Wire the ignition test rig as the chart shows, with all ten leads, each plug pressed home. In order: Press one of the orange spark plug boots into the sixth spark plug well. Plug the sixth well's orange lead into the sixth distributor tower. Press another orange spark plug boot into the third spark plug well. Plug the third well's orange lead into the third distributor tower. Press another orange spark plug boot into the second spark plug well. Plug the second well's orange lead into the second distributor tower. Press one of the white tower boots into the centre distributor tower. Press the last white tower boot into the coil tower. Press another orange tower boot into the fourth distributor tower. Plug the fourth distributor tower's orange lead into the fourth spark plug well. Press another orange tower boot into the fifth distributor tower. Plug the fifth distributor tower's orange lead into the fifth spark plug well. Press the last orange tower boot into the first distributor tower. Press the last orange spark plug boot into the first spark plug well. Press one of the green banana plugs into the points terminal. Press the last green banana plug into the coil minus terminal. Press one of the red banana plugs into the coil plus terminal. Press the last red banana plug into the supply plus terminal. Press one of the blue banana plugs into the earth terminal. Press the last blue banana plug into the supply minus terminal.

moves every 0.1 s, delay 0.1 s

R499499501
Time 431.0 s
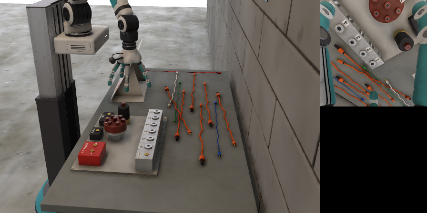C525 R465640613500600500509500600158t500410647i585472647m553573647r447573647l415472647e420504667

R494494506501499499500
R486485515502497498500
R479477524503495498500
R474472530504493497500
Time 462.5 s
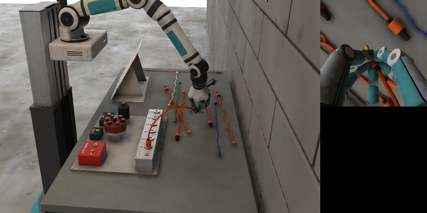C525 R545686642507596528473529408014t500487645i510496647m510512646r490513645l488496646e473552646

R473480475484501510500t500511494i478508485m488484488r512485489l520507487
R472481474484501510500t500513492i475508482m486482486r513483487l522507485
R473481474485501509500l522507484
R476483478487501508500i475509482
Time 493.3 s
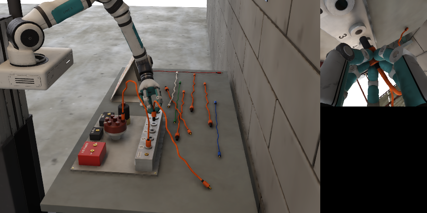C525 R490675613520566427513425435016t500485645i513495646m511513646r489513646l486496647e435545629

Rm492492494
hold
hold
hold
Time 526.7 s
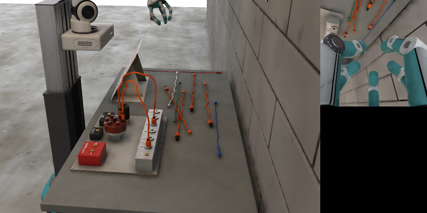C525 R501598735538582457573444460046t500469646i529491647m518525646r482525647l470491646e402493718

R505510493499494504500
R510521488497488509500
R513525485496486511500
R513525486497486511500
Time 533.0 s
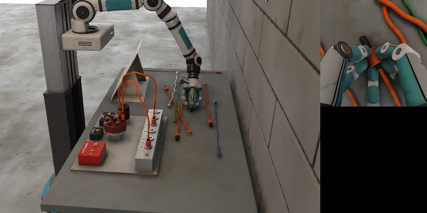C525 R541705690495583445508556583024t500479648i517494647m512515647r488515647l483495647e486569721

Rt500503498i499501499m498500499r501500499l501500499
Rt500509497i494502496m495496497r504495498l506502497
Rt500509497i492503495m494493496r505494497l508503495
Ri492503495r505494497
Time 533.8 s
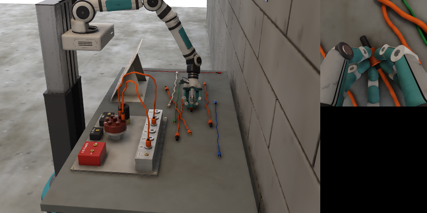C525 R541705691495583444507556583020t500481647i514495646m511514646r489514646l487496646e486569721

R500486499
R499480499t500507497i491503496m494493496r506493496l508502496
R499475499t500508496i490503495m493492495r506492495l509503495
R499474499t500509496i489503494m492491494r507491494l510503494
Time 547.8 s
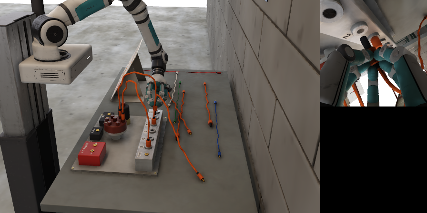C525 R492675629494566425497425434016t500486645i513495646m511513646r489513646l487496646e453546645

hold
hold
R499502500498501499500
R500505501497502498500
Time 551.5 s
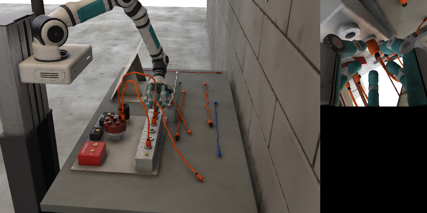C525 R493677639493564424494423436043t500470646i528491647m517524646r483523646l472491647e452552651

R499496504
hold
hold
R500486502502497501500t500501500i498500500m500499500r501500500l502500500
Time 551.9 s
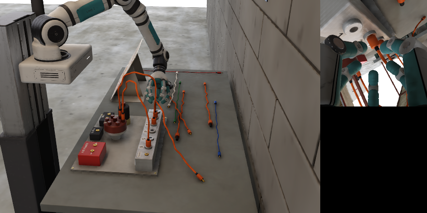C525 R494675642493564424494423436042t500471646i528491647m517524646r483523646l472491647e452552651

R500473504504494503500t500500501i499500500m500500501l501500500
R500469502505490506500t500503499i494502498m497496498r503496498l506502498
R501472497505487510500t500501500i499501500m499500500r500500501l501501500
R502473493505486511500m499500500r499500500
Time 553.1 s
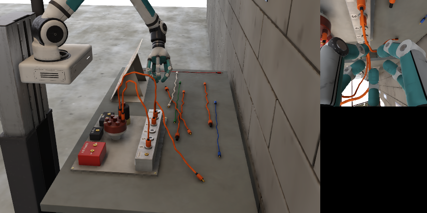C525 R497644636504579438554446435033t500475646i522493645m514520646r486520646l478493645e438519635

R507477477505484508500
R508479474504484508500
R509481472503484508500
R510484469503484508500
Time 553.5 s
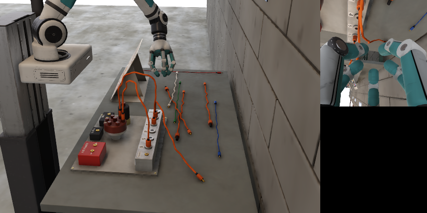C525 R500634627508584446574459447036t500474646i524492647m515521647r485521646l476492646e432510625

R510486468503484508500
R510488466502483508500
R511490466502483508500
R511493466501483508500
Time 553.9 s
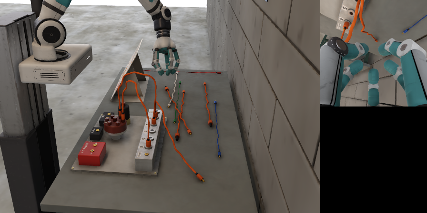C525 R505629614510587452589471466036t500474646i524492647m515521647r485521646l475492646e429506616

R511494466500483507500
R511495465500483507500
R511496465500482507500
R510498466500482506500
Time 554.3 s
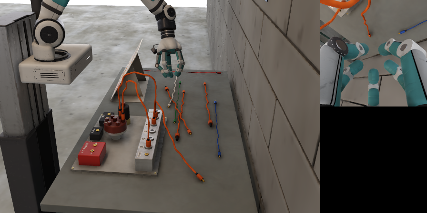C525 R511626600512589456598482490036t500474646i524492647m515521647r485521646l475492646e428504609

R510499466499482506500
R510499466499483506500
R511500467499483506500
R510502468498482505500
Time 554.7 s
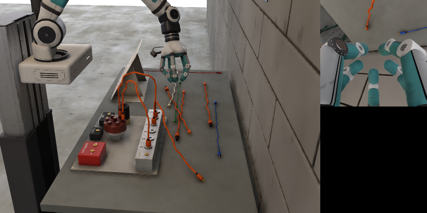C525 R517626583514590459598493519036t500474646i524492647m515521647r485521646l475492646e430504602

R510503468498482505500
R510503468498482506500
R510504469497482506500
R509507470497483505500
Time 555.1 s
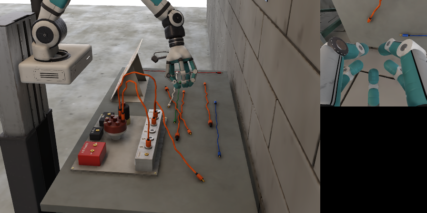C525 R521628572517590461591501542036t500474646i524492647m515521647r485521646l475492646e432506598

R509509471497483505500
R508510472497483506500
R508511473497482506500
R508513474497482506500
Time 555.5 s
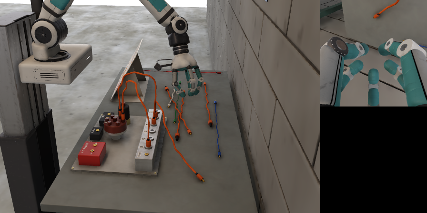C525 R526632558519590462574512566036t500474646i524492647m515521647r485521646l475492646e438510591

R507515476497483505500
R506517479497483505500
R506518481497483506500
R505520483497482506500
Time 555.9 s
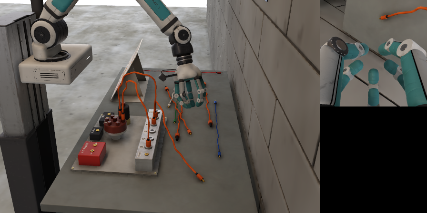C525 R529639549521591463556520581036t500474646i524492647m515521647r485521646l475492646e442513587

R504521485497483506500
R503522488497483506500
R502522489497483506500
R502522491497482506500
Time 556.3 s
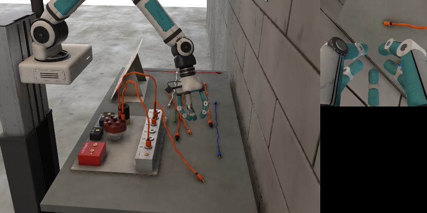C525 R532648543521591465531528591036t500474646i524492647m515521647r485521646l475492646e448519583

R501523493498482506500
R501523493498483506500
R500524493498483505500
R501524494497482505500
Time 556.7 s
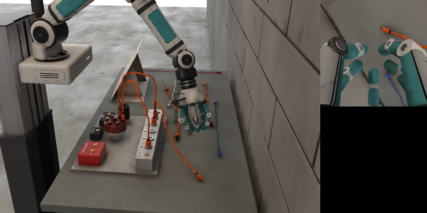C525 R533660539521592467499533594036t500474646i524492647m515521647r485521646l475492646e454527578

R501523494497482505500
R501523494498482505500
R501523493498483505500
R501524494497483504500
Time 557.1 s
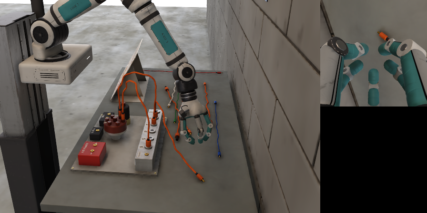C525 R534669537522593470475535590036t500474646i524492647m515521647r485521646l475492646e457533576

R501524495497482504500
R500524495497482504500
R500524495497483504500
R500526497498487503500
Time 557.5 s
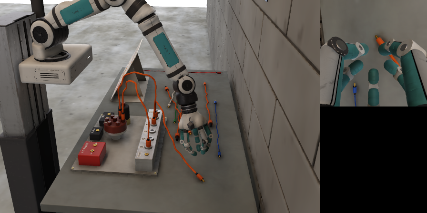C525 R535680535524593472450536578036t500474646i524492647m515521647r485521646l475492646e461541573

R499527499499491503500
R499518500
hold
hold
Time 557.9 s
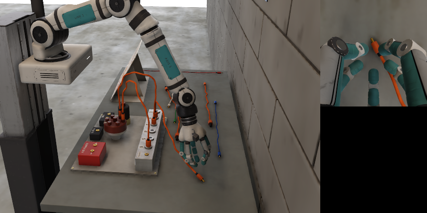C525 R535691534523594474437535569036t500474646i524492647m515521647r485521646l475492646e464549570

hold
hold
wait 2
R499499501
hold
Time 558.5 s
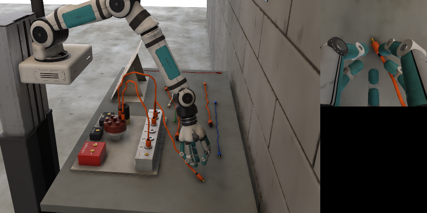C525 R535691534524594474437535570036t500474646i524492647m515521647r485521646l475492646e464549570

hold
hold
R500514498501499500500
R501527497
R502529495
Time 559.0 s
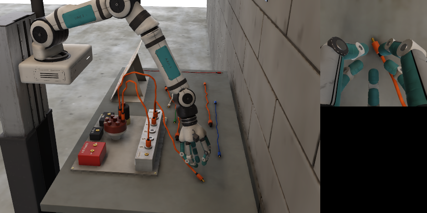C525 R535695534523594475437535569036t500474646i524492647m515521647r485521646l475492646e466554569

R504521495
R502514496
R501509497
R501505498
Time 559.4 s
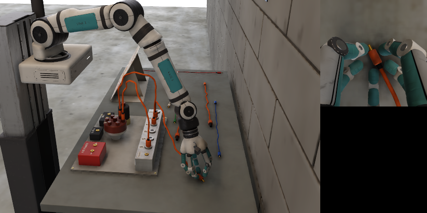C525 R537703532523594475437535569036t500474646i524492647m515521647r485521646l475492646e468560568

R500504499
R500501499
Rt500501500i498500500m499498500r501499500l501500500
R498500500t500504500i495501500m497496500r503496500l505501500
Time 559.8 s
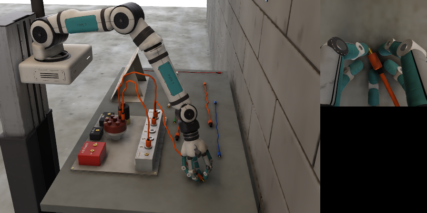C525 R537705531524594475437535569035t500474646i524492647m515520647r485521646l475492646e468562568

R497500501
R497500502t500504500i495502500m497496500r503496500l505502500
R498500502t500504500i495502500m497496500r503496500l505502500
R498500502t500504500i495502500m497496500r503496500l505502500
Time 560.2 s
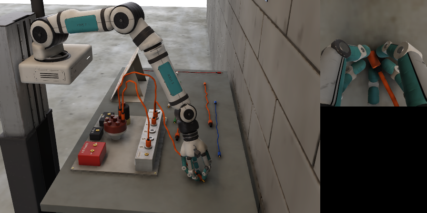C525 R537705532524594475437535569025t500478646i519494647m512516647r488516647l480493647e468562568

R498500502t500504500i494502499m497496500r503496500l505502500
R498500502t500499500i494502499m496496500r503496500l505502500
R497500502t500499500i495502500m499500500r500500499l505502500
Ri500500499m500501499r500501499l506502499
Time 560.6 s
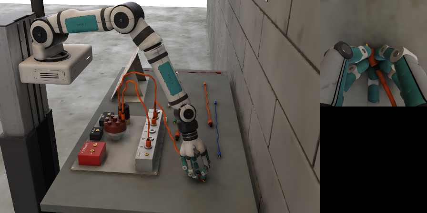C525 R536706533524594474437535569020t500479647i513495647m510512648r490513647l486495647e468562568

Rt500506498i495502497m495495497r505495497l506502497
Rt500512495i486505491m489487491r511486492l514504491
Rt500517491i477508485m484480485r515480486l521506485
Rt500517490i476508483m484479483r515481484l522507483
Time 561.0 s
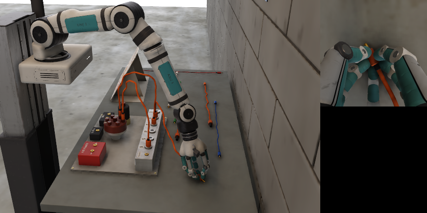C525 R536706533524594474437535569016t500481647i513496646m509511647r491511646l488496647e468562568

Rt500517490r515481484l522508483
Ri477508484l522508484
hold
R499499501
R499495501
R499490500
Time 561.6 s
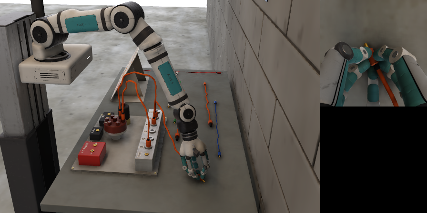C525 R536706533524594474437535569014t500482646i512495646m509510646r491510646l488496646e468562568

R499484500
R499479500
R499475500
R499475500
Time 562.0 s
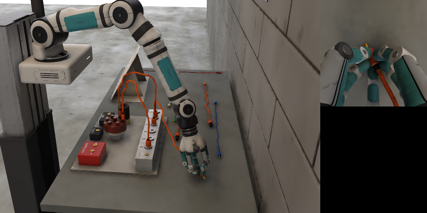C525 R536700533524594474437535569014t500482646i512495646m509510646r491510646l488496646e467557569

R499485500
hold
R499500500
hold
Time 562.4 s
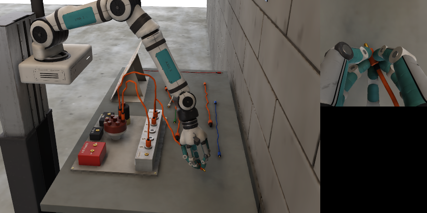C525 R536693533524594475437535569014t500482646i512495646m509510646r491510646l488496646e465552569

hold
R496483502501503500500
R493467505503506500500
R489459509506510500500
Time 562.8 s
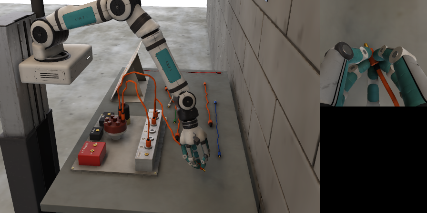C525 R535689533523594475439534571014t500482646i512495646m509510646r491510646l488496646e463546570

R485461512509514501500
R485462513511516501500
R484464513512515501500
R484466512512515500500
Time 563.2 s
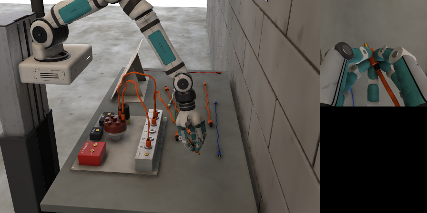C525 R530673539518597483455523586014t500482646i512495646m509510646r491510646l488496646e456532572

R484467512513514500500
R484468512514514499500
R484468511514513499500
R484469511514513498500
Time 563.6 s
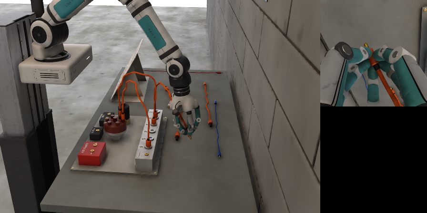C525 R523659544517598498474506596014t500482646i512495646m509510646r491510646l488496646e446521573

R485470511515513497500
R485472510515512497500
R485472510515511497500
R486473510515512496500
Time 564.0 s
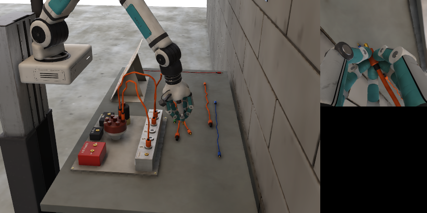C525 R518648549522597513491489599014t500482646i512495646m509510646r491510646l488496646e439515573

R486473510515512495500
R485473510514511495500
R485474510514511494500
R486475510514511493500
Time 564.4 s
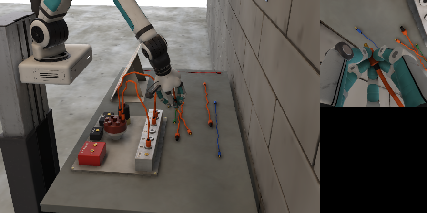C525 R512636554532590528506468595014t500482646i512495646m509510646r491510646l488496646e429508573

R486475510514511493500
R486474510514511493500
R485475510513511492500
R485475510512511492500
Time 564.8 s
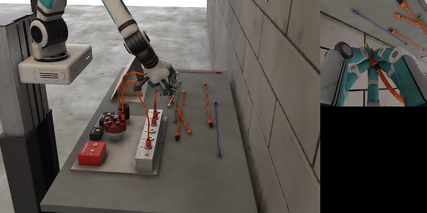C525 R507625559547579539517448584014t500482646i512495646m509510646r491510646l488496646e419503576

R486476510510510492500
R491484507506505495500
hold
R500499500501500500500
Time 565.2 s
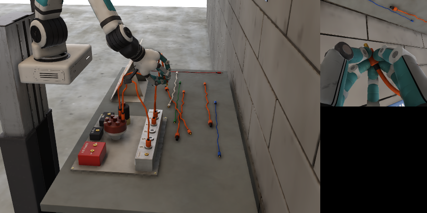C525 R502615563560568542522436574014t500482646i512495646m509510646r491510646l488496646e410498580

hold
hold
hold
B499501500
B493504500
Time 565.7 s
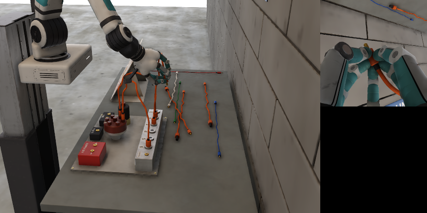C525 R502615563560568542522435573014t500482646i512495646m509510646r491510646l488496646e410498580

B483509500
B472514501
B462520501
B454524501
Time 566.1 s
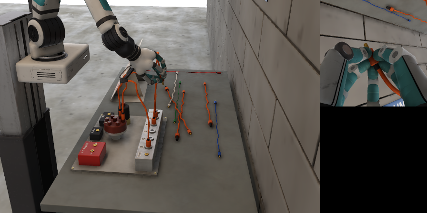C525 R494615568560568543522435573014t500482646i512495646m509510646r491510646l488496646e399498587

B449527501
B446528501
B445529501
B447528502
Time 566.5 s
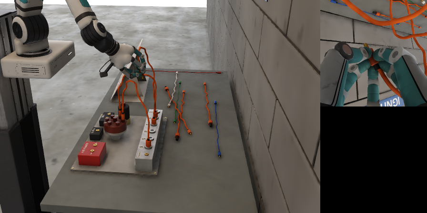C525 R473615582560568543521435573014t500482646i512495646m509510646r491510646l488496646e378498601

B452525502
R500500499 B459521501
B467517500
B478512500
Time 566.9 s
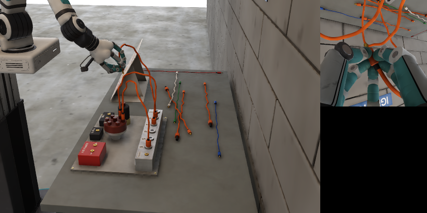C525 R454615595560568543521435573014t500482646i512495646m509510646r491510646l488496646e361499612

B489506500
hold
hold
hold
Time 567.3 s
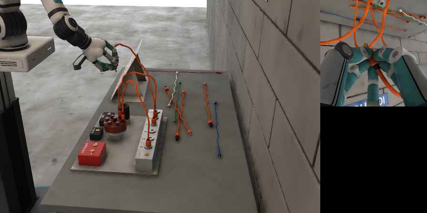C525 R450615598560568543521435573014t500482646i512495646m509510646r491510646l488496646e358499614

hold
hold
R494513495502500502500
R491530488504500504500
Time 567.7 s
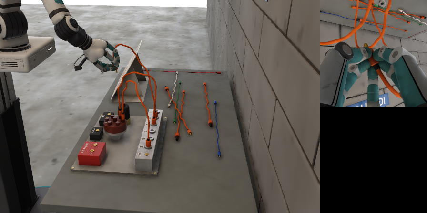C525 R450616597560568543521435573014t500482646i512495646m509510646r491510646l488496646e360499612

R490541483505500506500
R488545482505500507500
R487547483506500507500
R487547484506500507500
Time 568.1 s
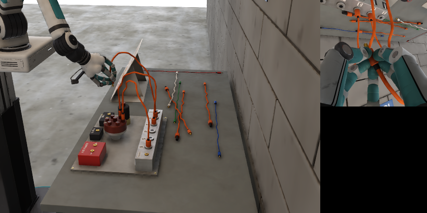C525 R445634590553570548527432568014t500482646i512495646m509510646r491510646l488496646e371509598

R487548485505500507500
R490549487505501507500
R495549495506501507500
R502546505505500507500
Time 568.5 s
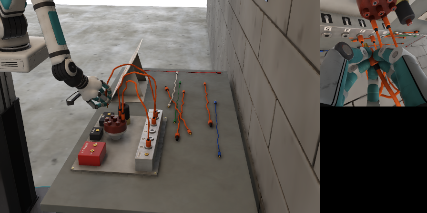C525 R441653585547570554534430562014t500482646i512495646m509510646r491510646l488496646e378520587

R512534519503500505500
R519520529502500503500
R519510529
R514505523
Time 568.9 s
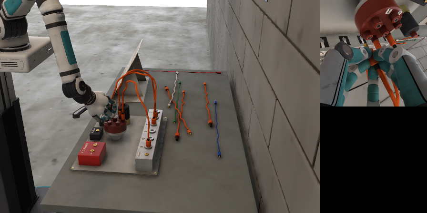C525 R446668591541570559539428558014t500482646i512495646m509510646r491510646l488496646e389532583

R506502513
R501500504
hold
hold
